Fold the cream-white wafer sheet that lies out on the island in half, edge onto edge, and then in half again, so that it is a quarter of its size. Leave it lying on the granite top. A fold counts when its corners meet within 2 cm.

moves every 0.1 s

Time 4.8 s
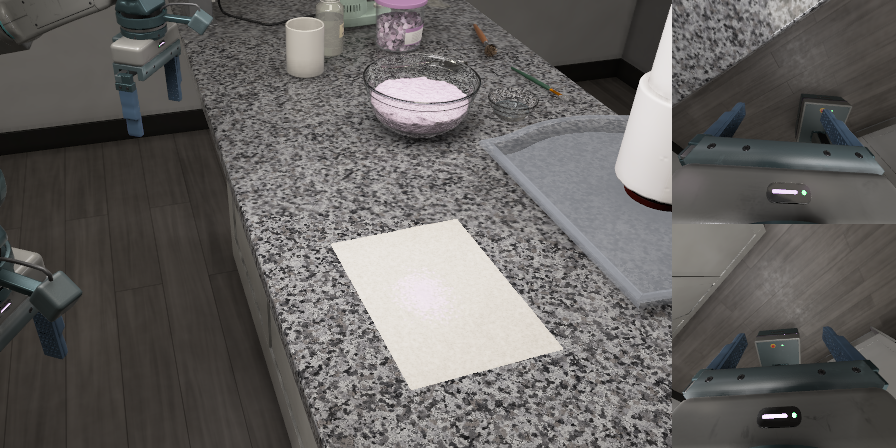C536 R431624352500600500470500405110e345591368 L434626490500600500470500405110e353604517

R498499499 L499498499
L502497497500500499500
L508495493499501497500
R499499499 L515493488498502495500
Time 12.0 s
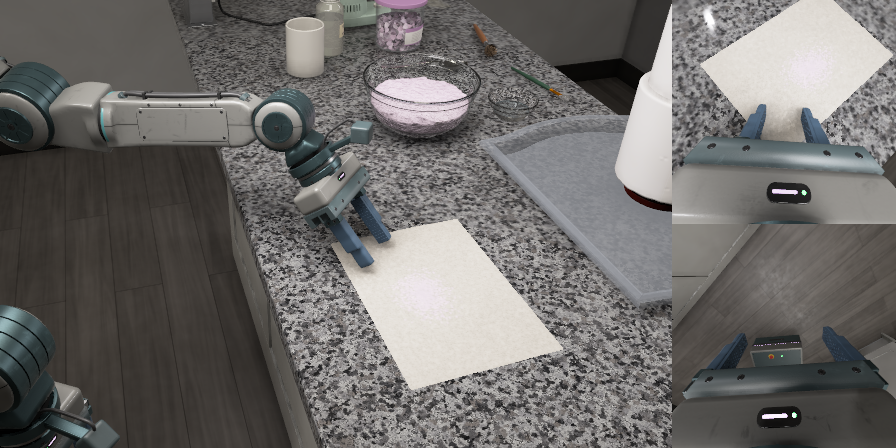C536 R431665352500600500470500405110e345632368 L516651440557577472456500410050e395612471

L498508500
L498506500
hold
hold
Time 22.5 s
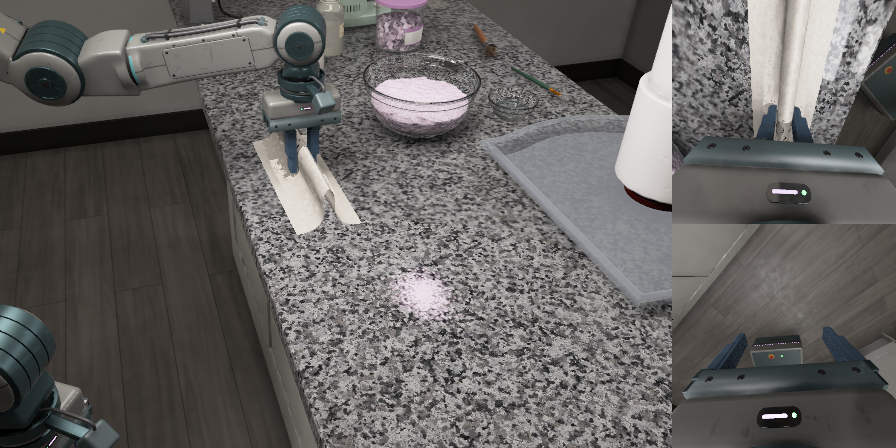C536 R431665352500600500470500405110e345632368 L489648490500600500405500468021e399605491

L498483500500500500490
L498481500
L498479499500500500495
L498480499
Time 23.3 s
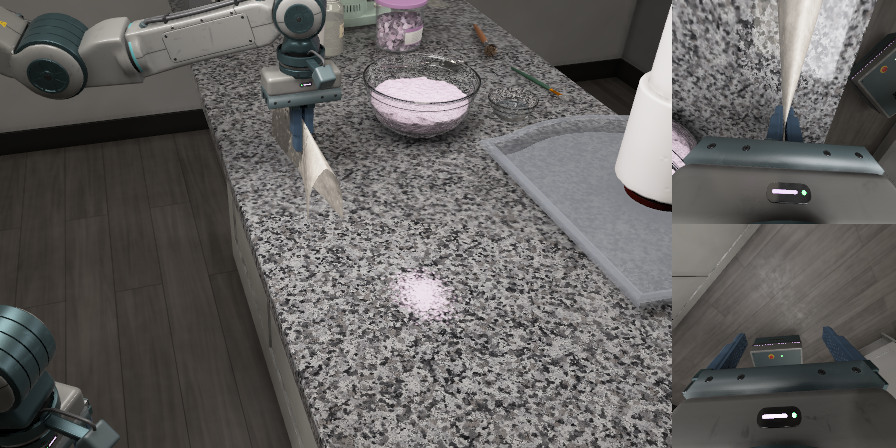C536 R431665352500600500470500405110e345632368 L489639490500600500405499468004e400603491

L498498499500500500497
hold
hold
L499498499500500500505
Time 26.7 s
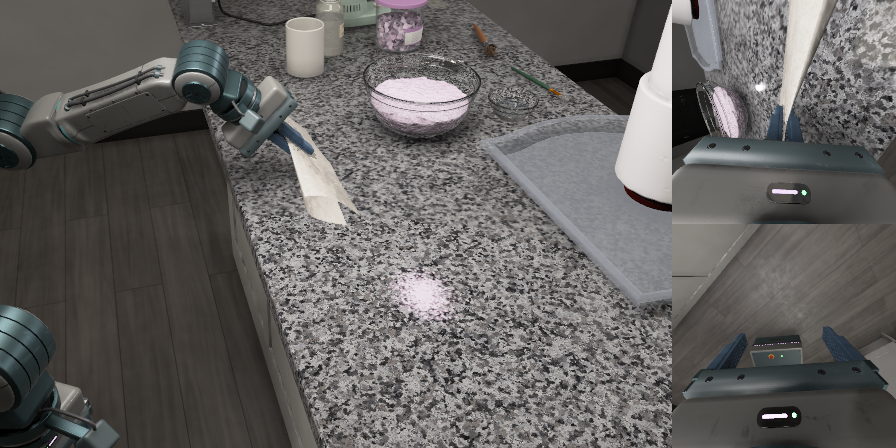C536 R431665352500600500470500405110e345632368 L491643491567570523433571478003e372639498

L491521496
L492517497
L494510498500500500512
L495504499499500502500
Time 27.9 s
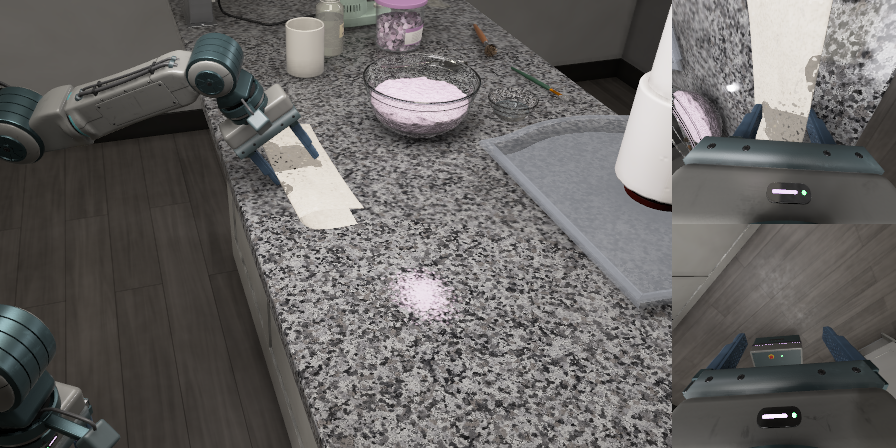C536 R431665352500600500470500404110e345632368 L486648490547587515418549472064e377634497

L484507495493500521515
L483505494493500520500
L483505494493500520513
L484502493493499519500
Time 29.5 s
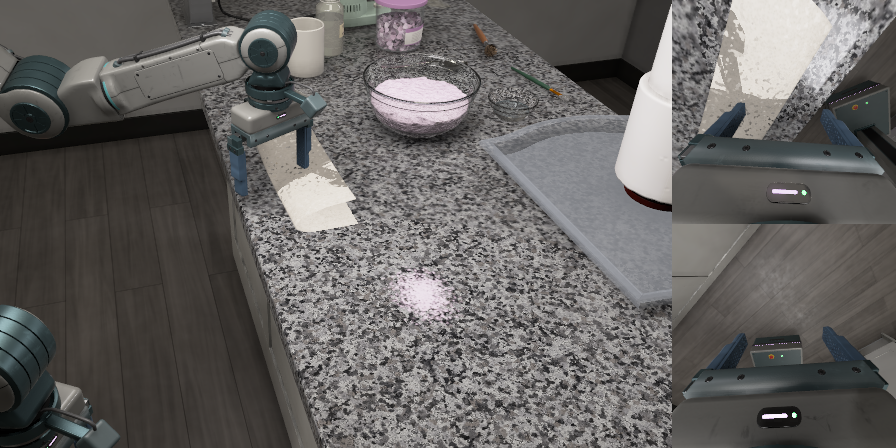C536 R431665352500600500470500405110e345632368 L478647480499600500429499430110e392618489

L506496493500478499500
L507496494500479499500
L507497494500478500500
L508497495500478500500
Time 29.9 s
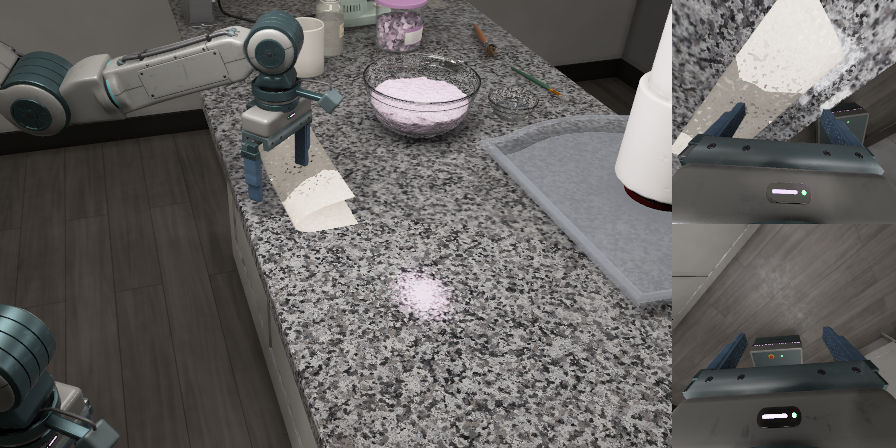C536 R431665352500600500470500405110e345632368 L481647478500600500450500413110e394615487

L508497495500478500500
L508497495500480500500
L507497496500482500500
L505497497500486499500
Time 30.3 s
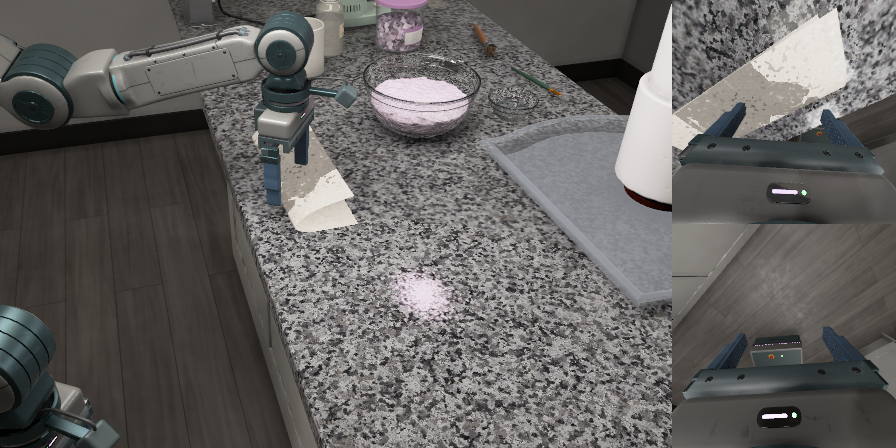C536 R431665352500600500470500405110e345632368 L484646476499600499473499404110e396611484

L503498497500491499500
L501498498500495500500
hold
hold
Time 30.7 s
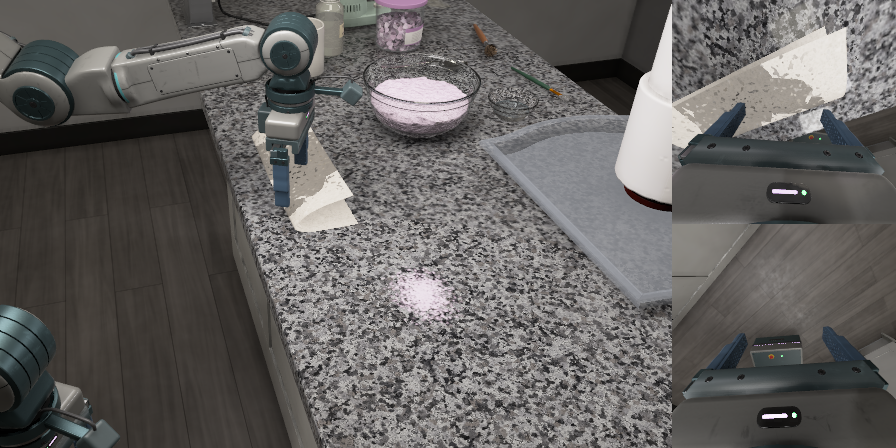C536 R431665352500600500470500405110e345632368 L486646476500600499482499402110e397610484

hold
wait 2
L500502499500496499500
L503506499500493499500
L503510499500493500500
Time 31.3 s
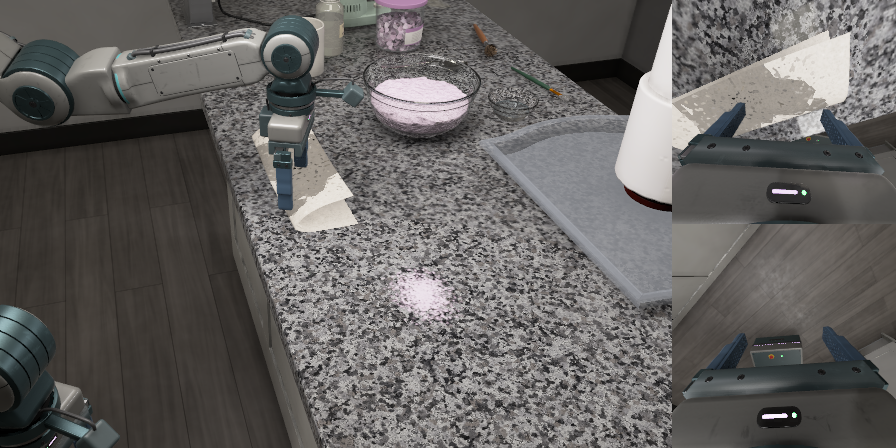C536 R431665352500600500470500405110e345632368 L486648476500600499487499401110e397610484

L503511500500495500500
L501512500500497500500
L500512500
L499510499
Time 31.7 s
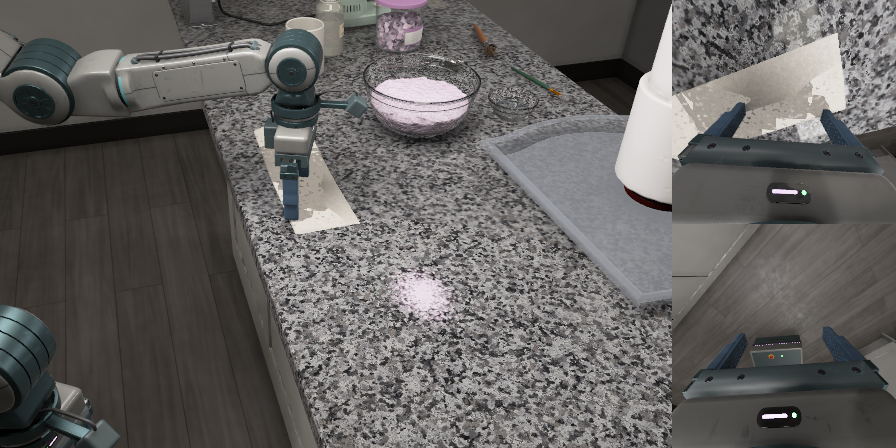C536 R431665352500600500470500405110e345632368 L487653476500600499490499400110e397609483

L499508499
hold
L498503499500500500500
hold
hold
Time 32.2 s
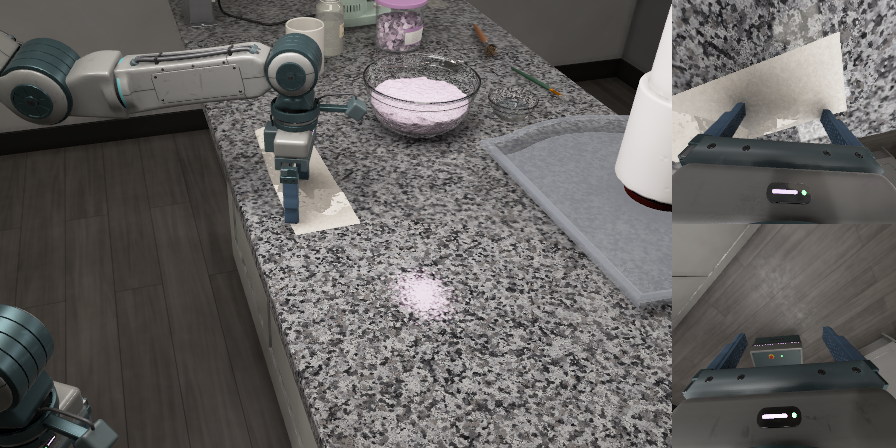C536 R431665352500600500470500404110e345632368 L487653476500600500490500400110e397609483

hold
L498495499500498500500
L497487500500497500500
L495478500500494500500
L494472501500492500500
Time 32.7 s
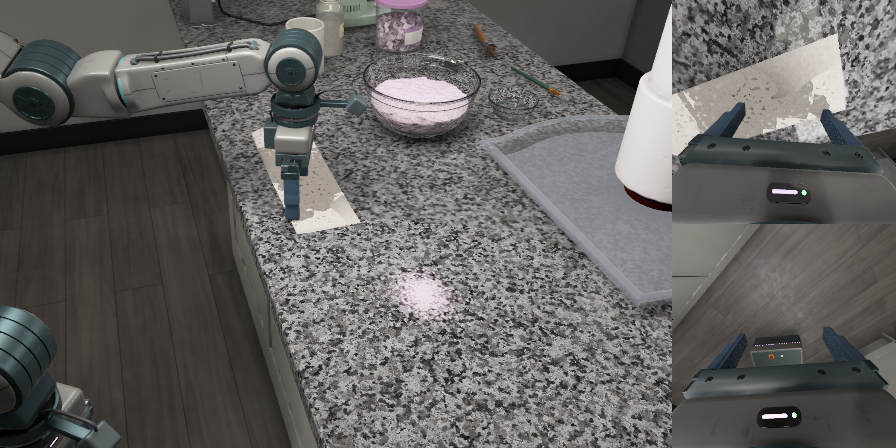C536 R432665352500600500470500405110e345632368 L487651476500600500494500400110e397609483

L491472501500488500500
L489476503500485500500
L486483506500483500500
L484490510500482500500
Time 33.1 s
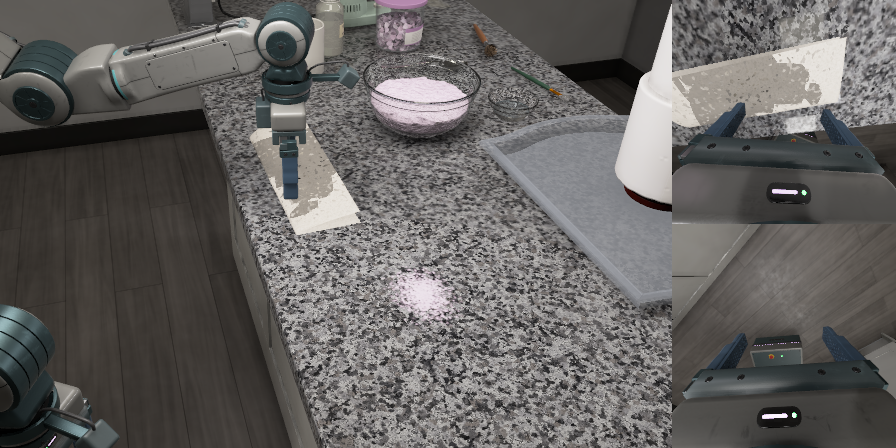C536 R431665352500600500470500405110e345632368 L484643477500600500510500401110e396611485

L481498518500482500500
L478504524500483500500
L481508523499487500500
L487511519500492500500
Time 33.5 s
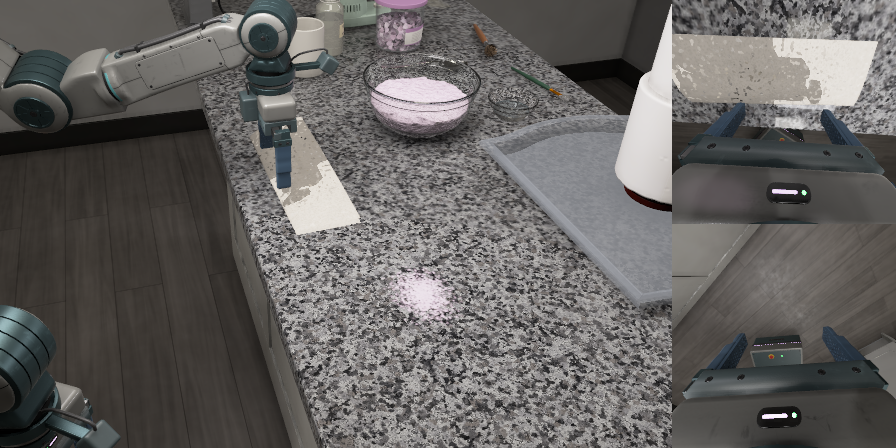C536 R431665352500600500470500405110e345632368 L478644484501600500530500405110e392617492

L494516511500497500500
L499519505500501500500
L501519500
L501516499
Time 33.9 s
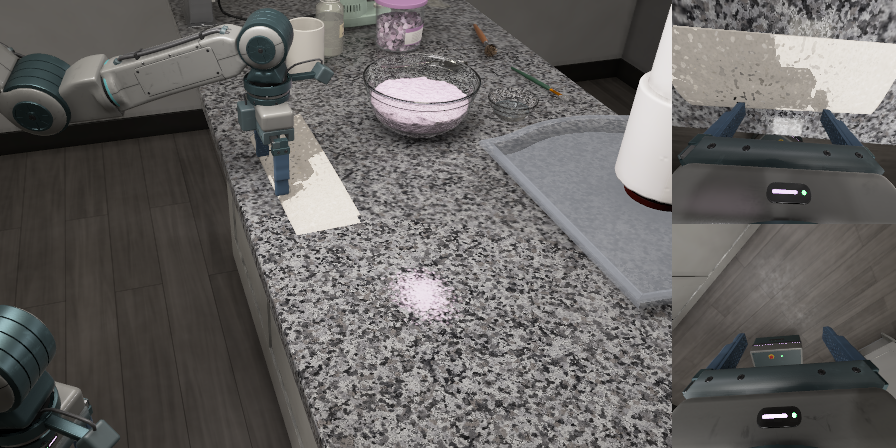C536 R431665352500600500470500405110e345632368 L477650487500600500531500405110e390620494

L499513499
L498509500
L498505500
hold
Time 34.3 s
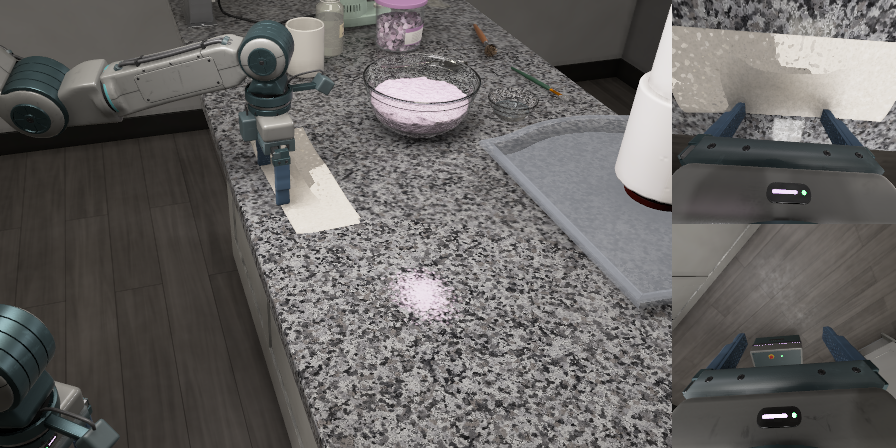C536 R431665352500600500470500404110e345632368 L477653487501600500531500405110e389621494

hold
hold
L499494500
L498486501
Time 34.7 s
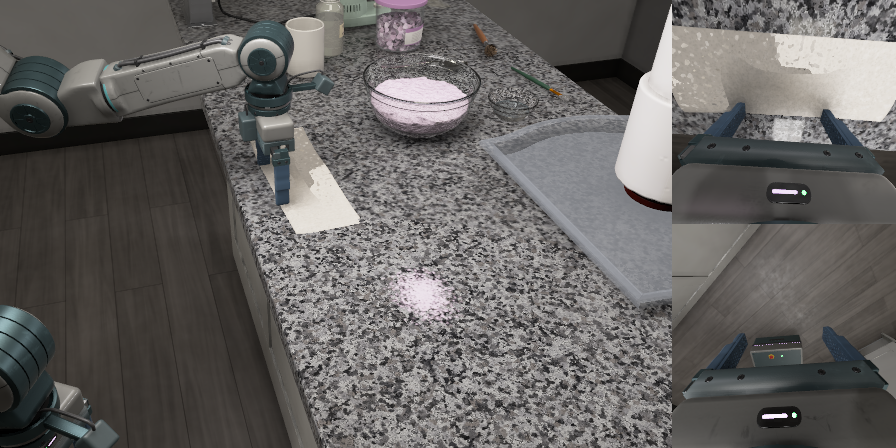C536 R431665352500600500470500405110e345632368 L477653487500600500531500405110e389621494

L498480503
L495480507
L490486519500499500500
L485492530500498500500
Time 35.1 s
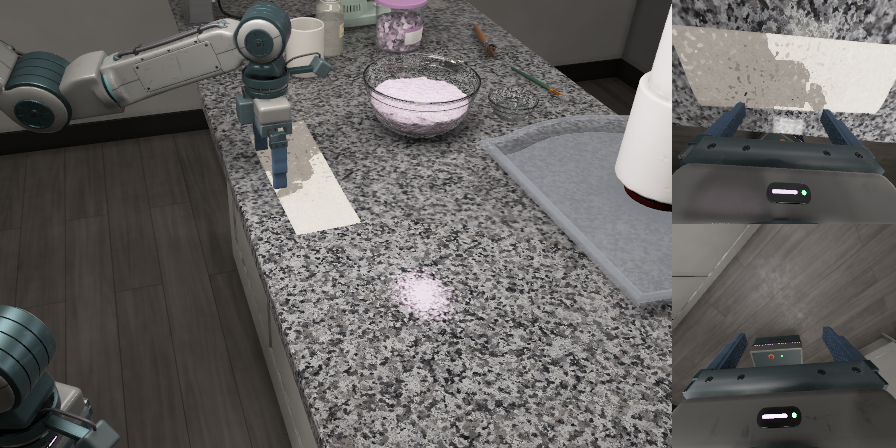C536 R431665352500600500470500404110e345632368 L476648491501600500532500405110e389620497

L486498531500497500500
L489502523
L494508511
L497513504
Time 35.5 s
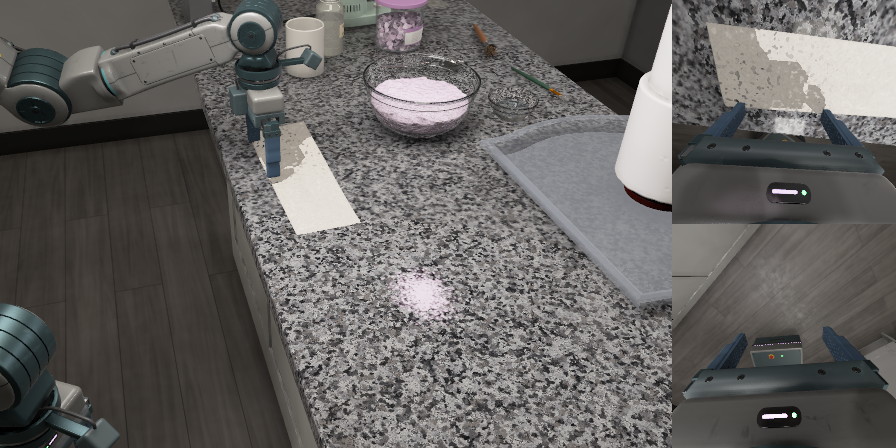C536 R431665352500600500470500405110e345632368 L473649499501600499534499406110e386622504

L498516500
L498515499
hold
L499503500
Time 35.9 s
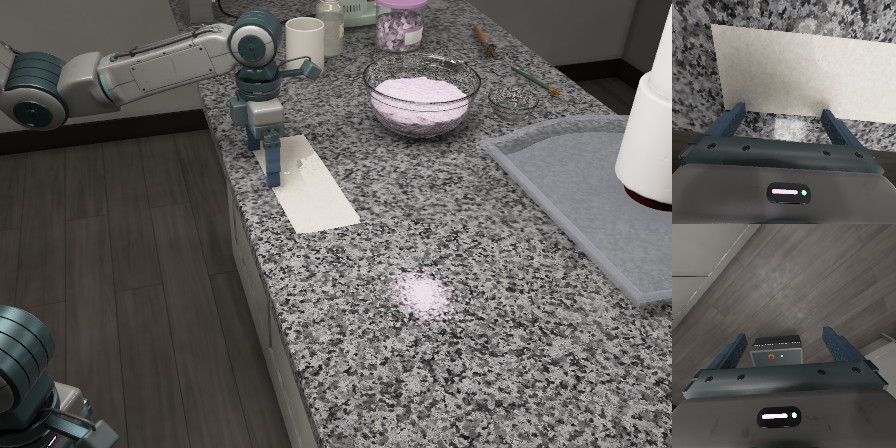C536 R431665352500600500470500404110e345632368 L472653499501600500534500406110e385623504

hold
hold
hold
L499495499
L501489498
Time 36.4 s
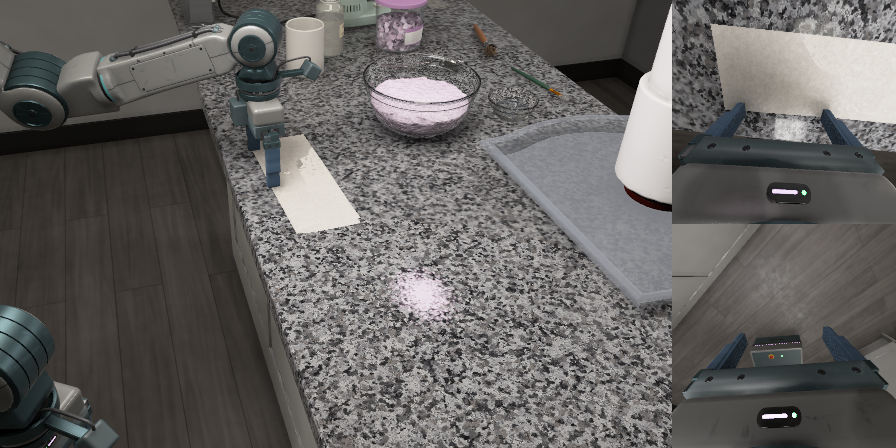C536 R431665352500600500470500404110e345632368 L473653499500600500534500406110e385623504

L504485495
L507486491
L515490483
L524494476500499500500
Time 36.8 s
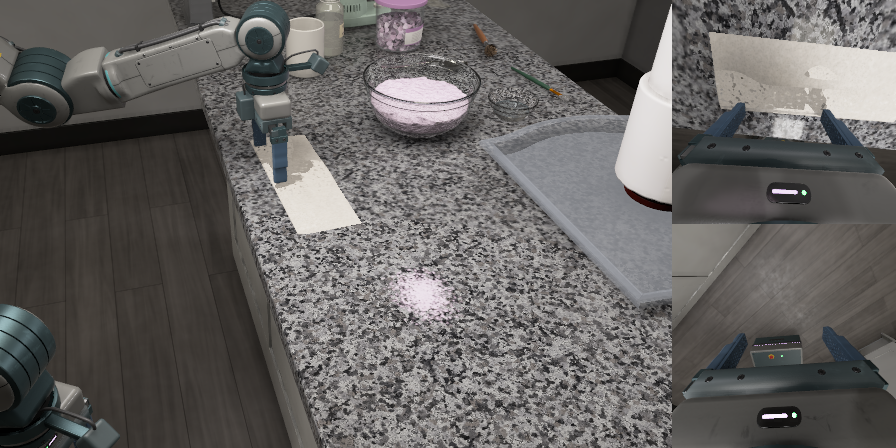C536 R431665352500600500470500405110e345632368 L477650495500600500534499406110e388620501

L527497474
L523499477
L514501485
L506502493
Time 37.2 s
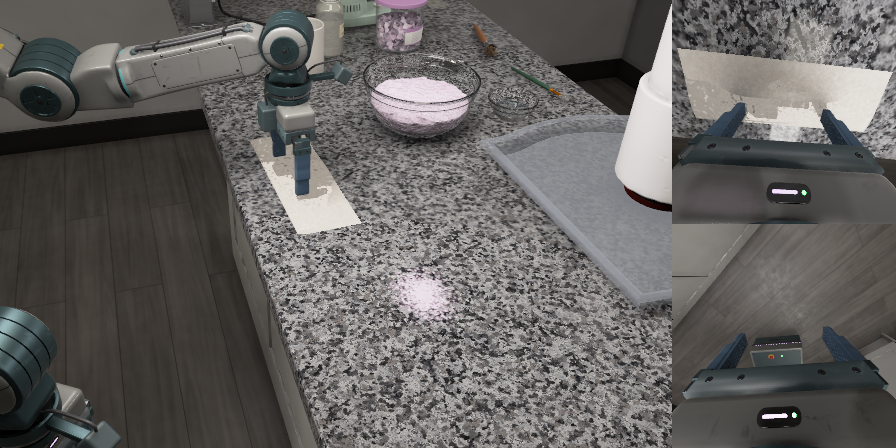C536 R431665352500600500470500404110e345632368 L484650488500600500534500406110e395612492

hold
hold
hold
hold
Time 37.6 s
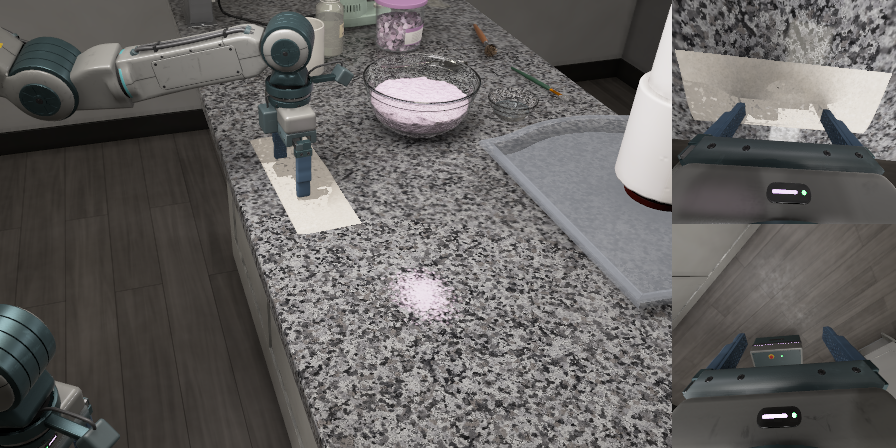C536 R431665352500600500470500404110e345632368 L485651488500600500534500406110e395612492

hold
hold
L498500500
L498501500
L498504500501501500500
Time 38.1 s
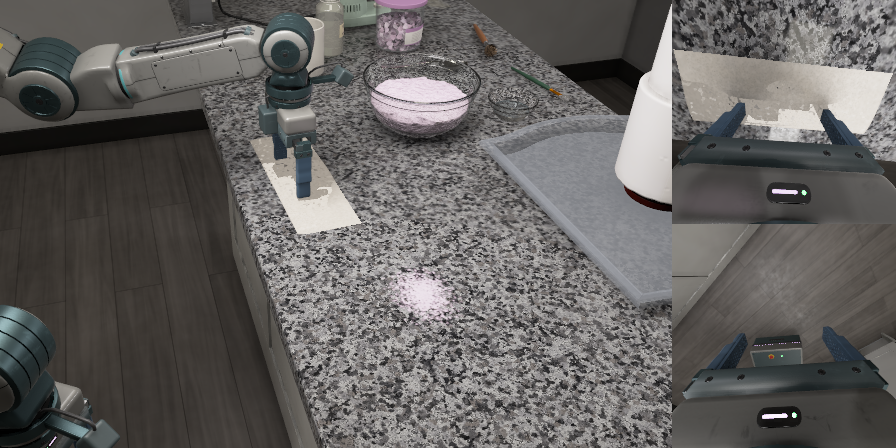C536 R431665352500600500470500405110e345632368 L485651488500600500535500406110e395612492

L498505499
L498507499
L498506499500500500500
L498504500
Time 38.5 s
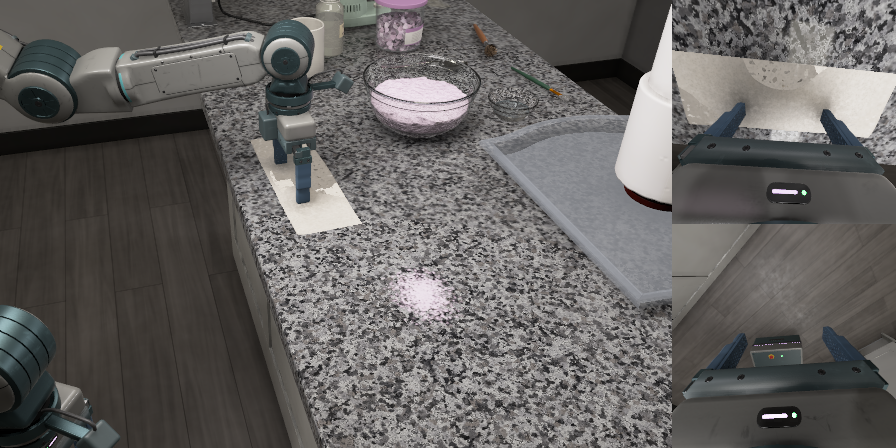C536 R431665352500600500470500405110e345632368 L485653488500600500534500406110e395613491

hold
hold
hold
L498502500500500500497
L498502501500500500493
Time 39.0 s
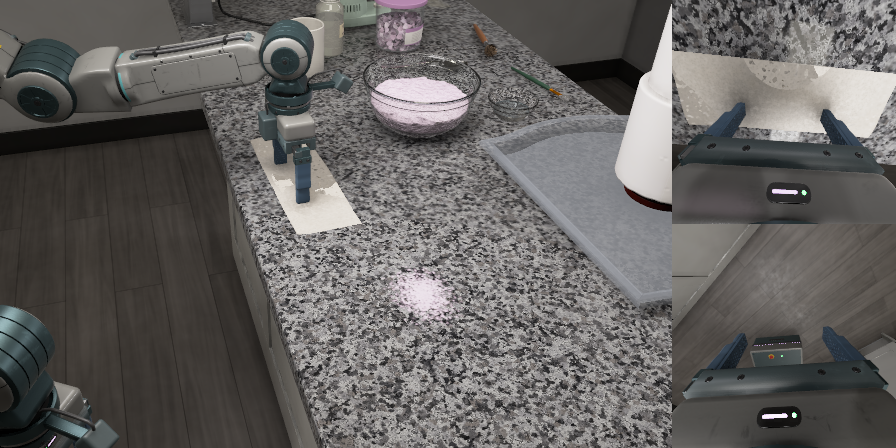C536 R431665352500600500470500405110e345632368 L484653488500600500534500406110e395613491

hold
L498502502500500500497
hold
L498502502
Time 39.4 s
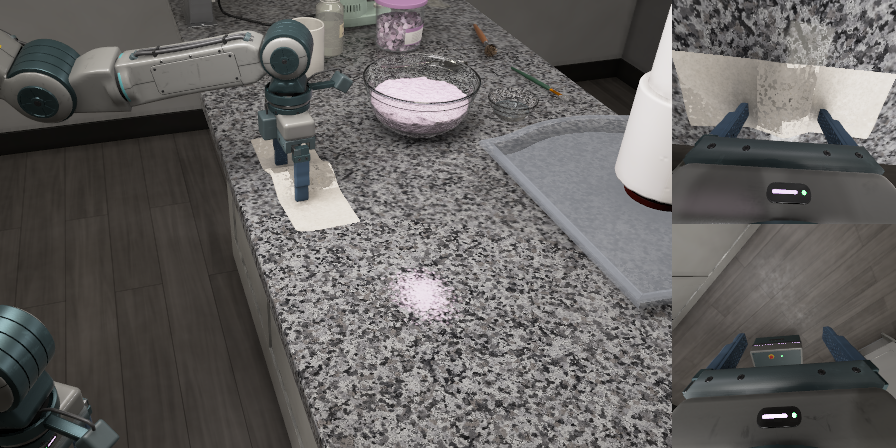C536 R431665352500600500470500405110e345632368 L484653488500600500534500406101e394613492

hold
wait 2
L498502501500500500496
L498502502500500500490
hold
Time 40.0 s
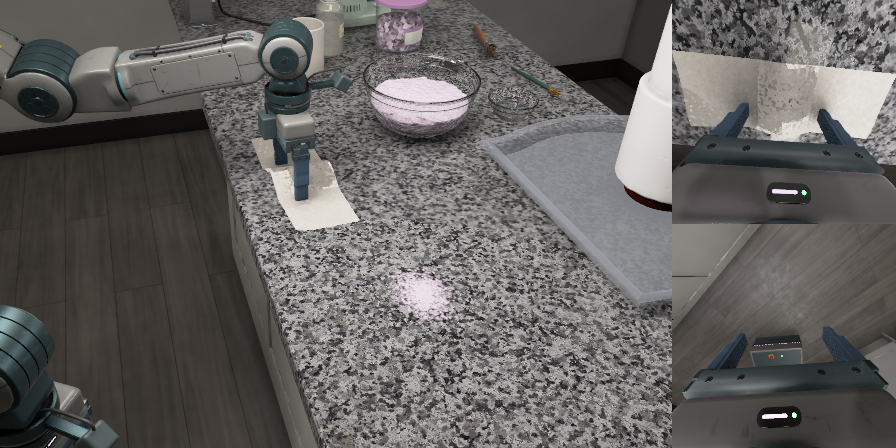C536 R431665352500600500470500405110e345632368 L484653489501600500534500406091e394613492

L498502502500500501494
L497502502
L497502502500500500493
hold
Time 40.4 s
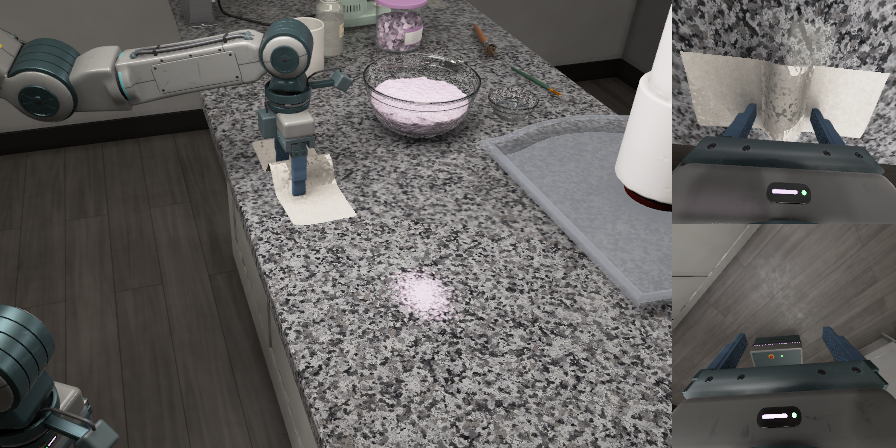C536 R431665352500600500470500404110e345632368 L484653489500600500534500406078e394613493

L498502502500500500492
L498501502
L498501502500500500490
L498501502500500500490
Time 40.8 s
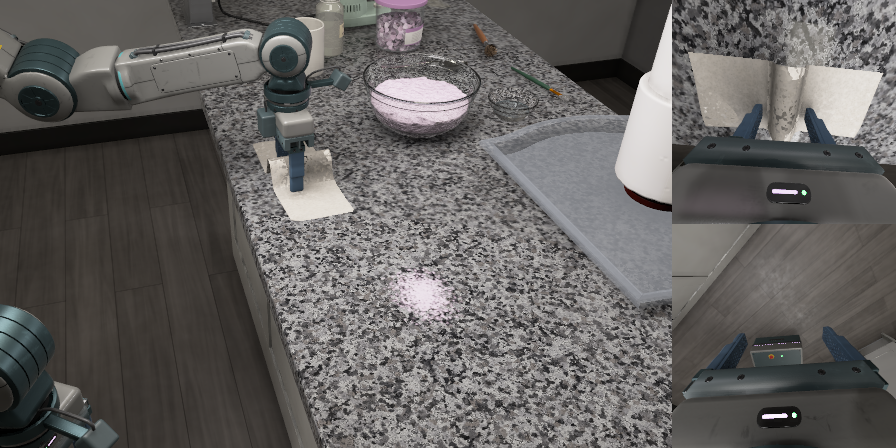C536 R431665352500600500470500405110e345632368 L484653490500600500534500406060e394613493

L498501501500500500490
L498501501500500500490
L498501501
hold
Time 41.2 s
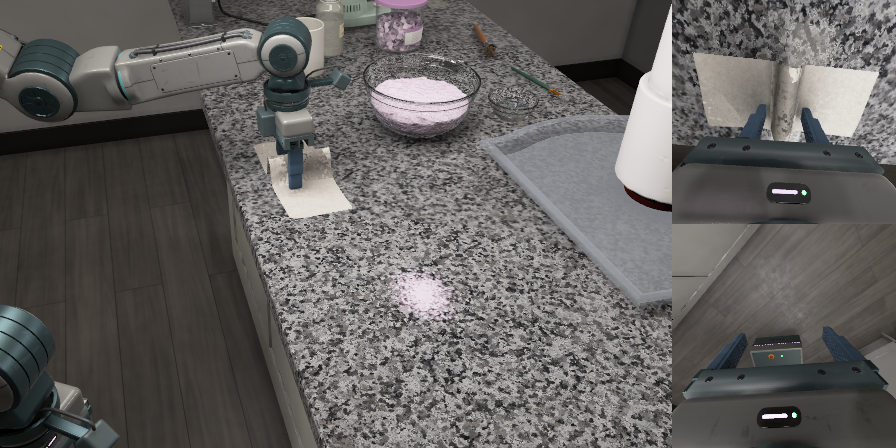C536 R431665352500600500470500405110e345632368 L484653491501600500534500406050e394614494

hold
L498501500
L498501500500500501503
hold
hold
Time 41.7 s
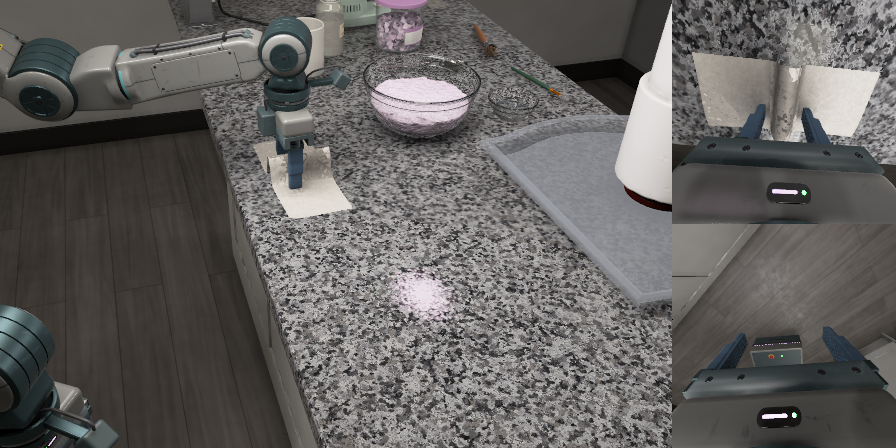C536 R431665352500600500470500405110e345632368 L484653491500600500534500406053e394613494

hold
L498501499500500500497
hold
hold
L498500499500500500490
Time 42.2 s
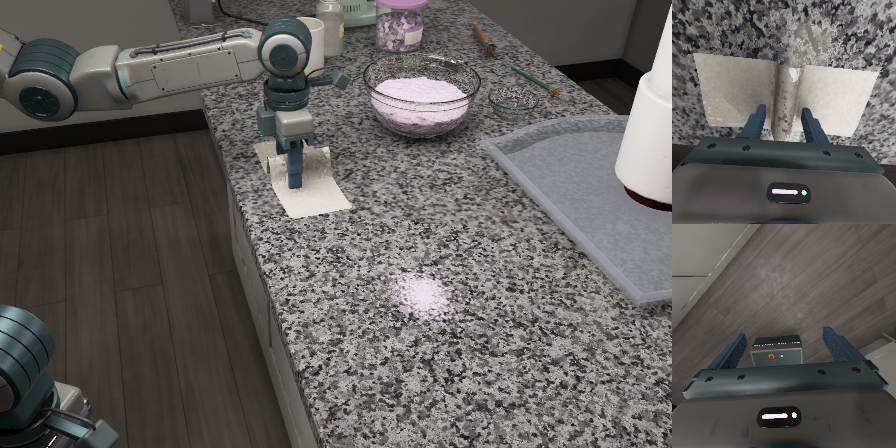C536 R431665352500600500470500404110e345632368 L484653491500600500534500406043e394613494

L498499499500500500490
L499497499500500500490
L499494499500500500490
L498491499500500500490
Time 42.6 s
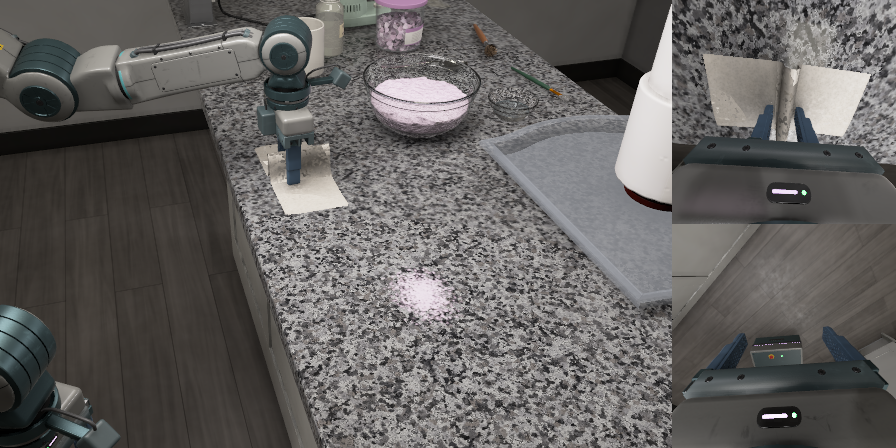C536 R431665352500600500470500405110e345632368 L484653491500600500534500406023e394613494

L498488499500500500490
L498486499500500500490
L499485499500500500490
L499485500500500500493
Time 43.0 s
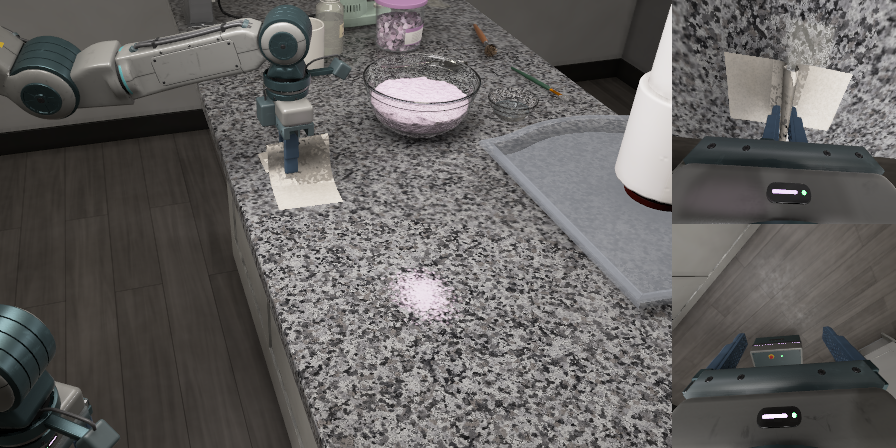C536 R431665352500600500470500405110e345632368 L484649491500600500534500406003e394612494

L498484500
L498479499499500499500
L499472498497500498500
L499462498493500497500
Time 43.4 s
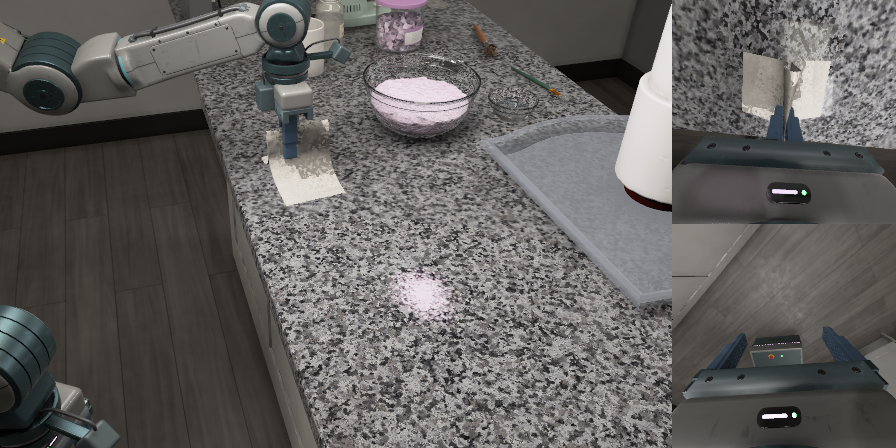C536 R431665352500600500470500405110e345632368 L484641491501600498534497406003e395611495

L499457497490500496500
L499459498490500496500
L499468497491500497500
L499480498
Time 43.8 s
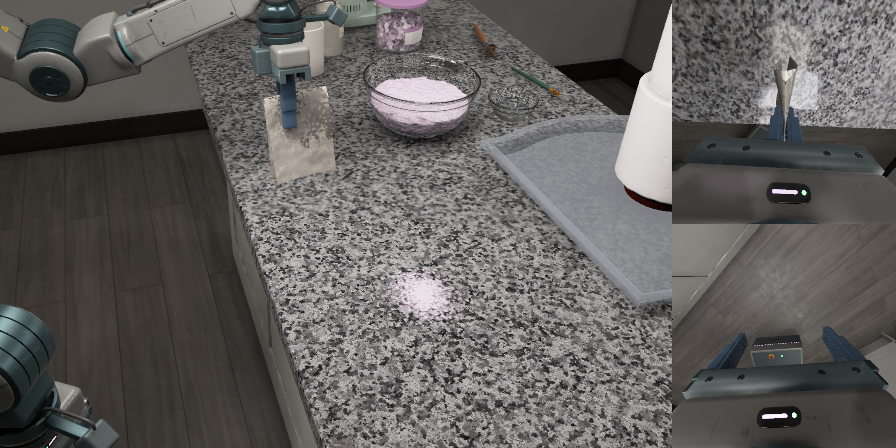C536 R431665352500600500470500405110e345632368 L484629490505599486534485407003e396608499

hold
hold
hold
hold
L499497499499501499500
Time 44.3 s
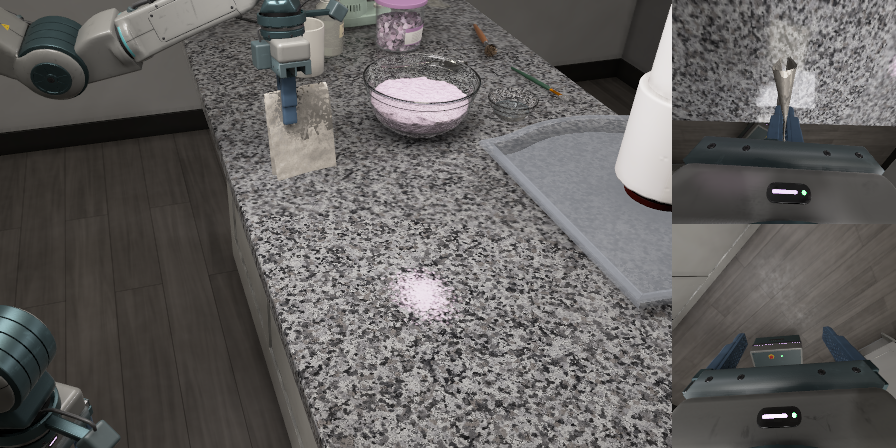C536 R431665352500600500470500405110e345632368 L484628490505599485534484407003e396607499

L499497498497500499500
L499497496495500498500
L500496495493500497500
L500496494491500496500
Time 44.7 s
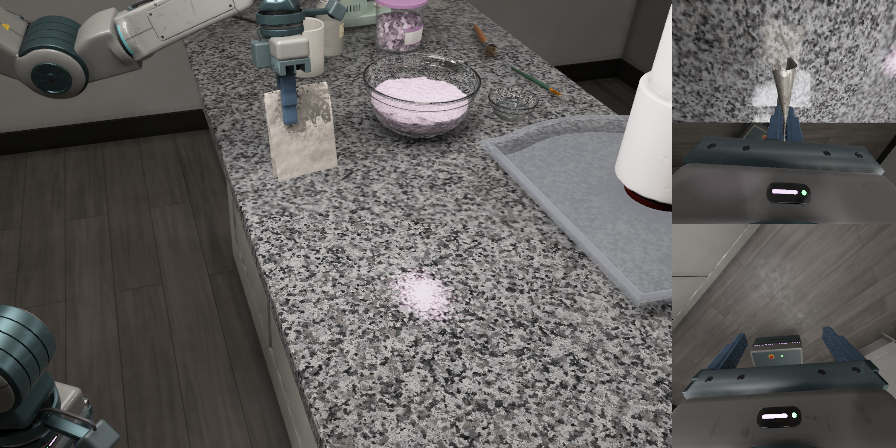C536 R431665352500600500470500405110e345632368 L484627489507598480533479408003e396607501

L500496494489500496500
L500497494488500496500
L501498493486500495500
L502499493483500494500
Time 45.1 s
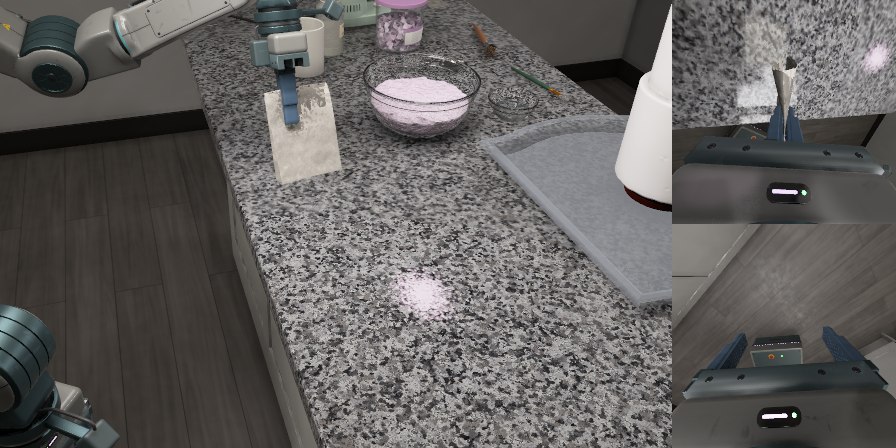C536 R431665352500600500470500405110e345632368 L485627487512594467532465412003e394609505

L501501492480500492500
L501503492479500492500
L501505493478500492500
L500506495481500493500
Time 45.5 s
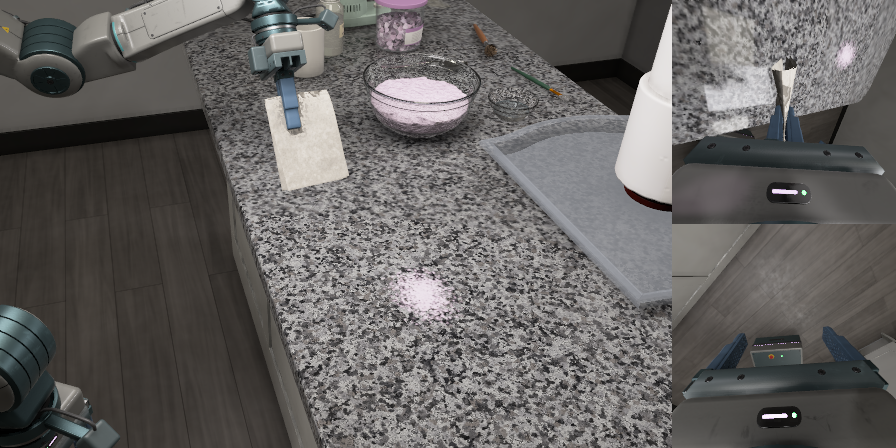C536 R431665352500600500470500405110e345632368 L486628484520581445527442423003e389613513

L498509499484500494500
L495512508488500495500
L492515519491500496500
L489520526
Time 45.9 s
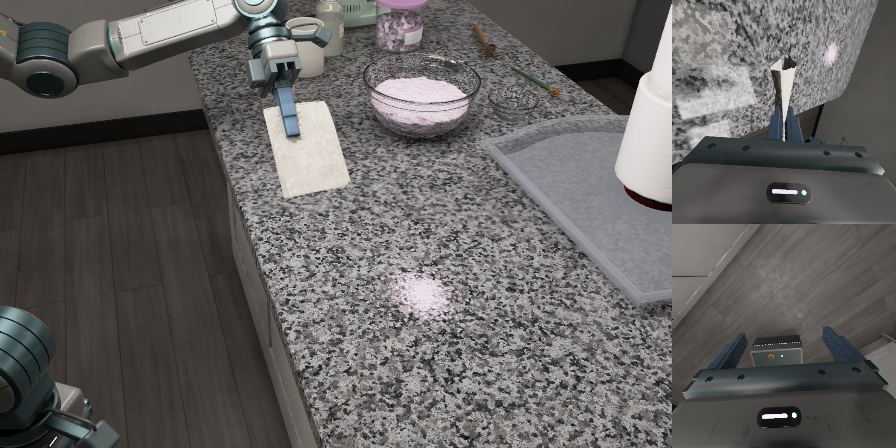C536 R431665352500600500470500404110e345632368 L485633486524570433523428434003e384617519

L488524529
L488528527499500500500
L489529524
L491529519
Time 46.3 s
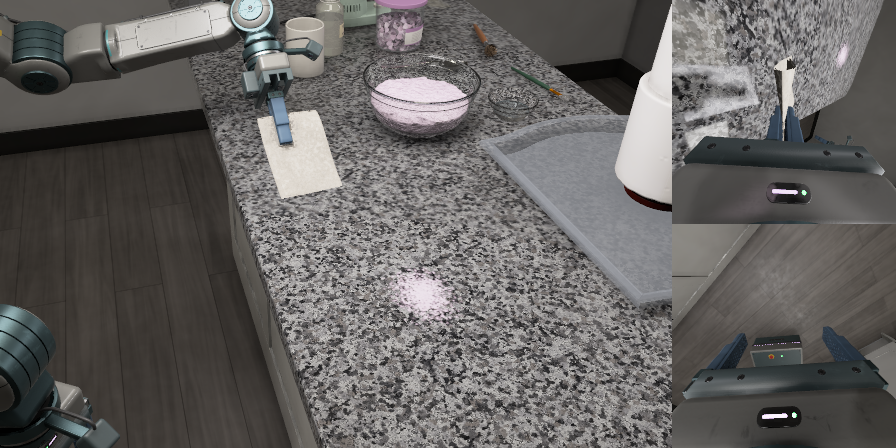C536 R431665352500600500470500405110e345632368 L482642496525568431523427436003e379619526

L493525514500500500507
L494518510501500500500
L496510506502500500518
L497503504506500502500
